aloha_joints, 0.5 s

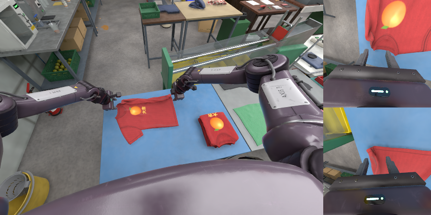R joints 82 33 -121 69 -34 -5 41, 641 -218 105, 38 10 -92, -92 4 -38, 50. L joints 83 27 -124 64 -31 1 39, 657 183 105, 37 -16 -91, -92 6 -39, 50. Torso joints 874. Base. Camera 128 -16 772, 54 -12 -83, -22 -98 0
[1.453, 0.466, -2.167, 1.116, -0.538, 0.017, 0.685, 0.46, 1.439, 0.575, -2.103, 1.212, -0.594, -0.089, 0.715, 0.46, 0.874, 0.000, 0.000, 0.000]

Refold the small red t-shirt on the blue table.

[1.496, 0.407, -2.164, 1.156, -0.795, 0.015, 0.743, 0.46, 1.475, 0.554, -2.088, 1.331, -0.816, -0.119, 0.884, 0.46, 0.875, 0.000, 0.000, 0.000]
